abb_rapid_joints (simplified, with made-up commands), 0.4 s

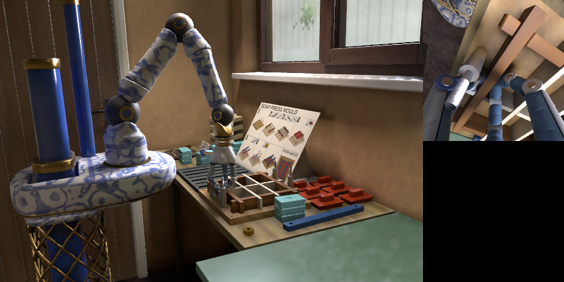R joints -8 34 -29 133 36 22 -53, 360 -116 39, -4 -4 -100, 100 2 -4, 7, tips 0 -18 146, 6 6 144, -4 6 143. Torso joints 542. Base. Camera -78 -1224 468, 33 92 -21, 94 -35 -4
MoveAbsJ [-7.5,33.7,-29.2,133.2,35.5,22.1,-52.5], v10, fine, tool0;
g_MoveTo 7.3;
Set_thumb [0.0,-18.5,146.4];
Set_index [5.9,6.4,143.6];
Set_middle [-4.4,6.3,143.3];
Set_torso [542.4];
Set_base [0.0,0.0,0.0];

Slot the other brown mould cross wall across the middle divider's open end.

MoveAbsJ [-6.5,34.4,-28.2,132.9,36.2,22.0,-53.1], v20, fine, tool0;
g_MoveTo 10.9;
Set_thumb [0.0,-19.8,146.4];
Set_index [7.1,7.0,143.6];
Set_middle [-6.0,6.8,143.2];
Set_base [-0.1,0.2,0.0];
